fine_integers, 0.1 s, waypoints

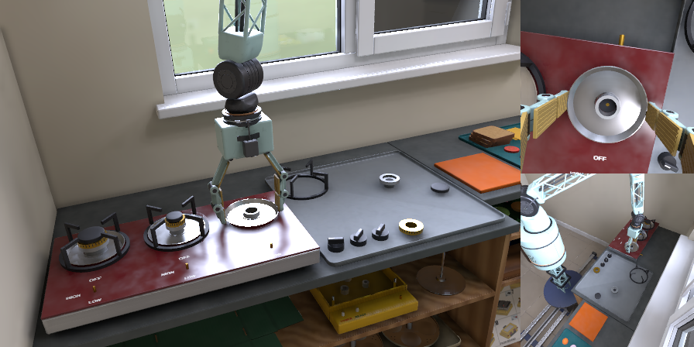R 503 -552 837, 0 0 -100, -100 1 0, 137. Base. Camera 749 416 1409, -25 -87 -43, -95 31 -7
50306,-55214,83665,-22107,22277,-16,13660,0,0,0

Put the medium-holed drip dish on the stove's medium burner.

50301,-55133,83588,-22073,22322,-69,14984,26,-3,-4
